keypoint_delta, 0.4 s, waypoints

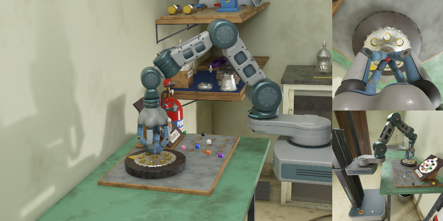R -70 598 1622, 0 100 0, -23 0 -97, 12, tips 0 -16 156, 15 0 157, 0 14 156, -15 0 157. Base. Camera 688, -1 27 96, 100 5 0

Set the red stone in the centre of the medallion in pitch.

R500513502497501488502501510t500517490i471501481m500474483r529500482 B500500500
